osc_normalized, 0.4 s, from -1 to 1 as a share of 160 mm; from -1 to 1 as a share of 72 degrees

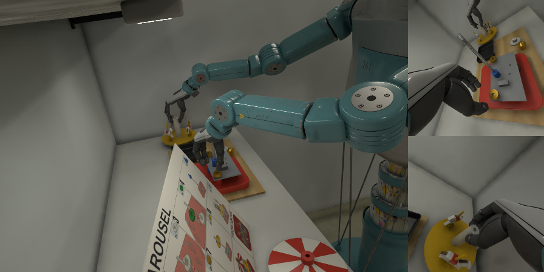R 702 -414 906, 12 -4 -99, 95 -30 13, 17, tips 16 29 124, 24 61 126, 7 62 126. L 595 3 920, 0 0 -100, -64 77 0, 38, tips 15 -20 125, 24 -73 125, 7 -73 125. Base. Camera 624 678 1338, -3 -90 -44, -99 9 -13

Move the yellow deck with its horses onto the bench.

[0.001, -0.006, -0.110, -0.003, -0.002, -0.002, 0.94, 0.000, 0.000, 0.000, 0.000, 0.000, 0.000, 0.000, 0.000, 0.000, -0.001, -0.004, 0.000, 0.000, 0.000, 0.000, 0.21, 0.000, 0.000, 0.000, 0.000, 0.000, 0.000, 0.000, 0.000, 0.000, 0.000, 0.000, 0.000]
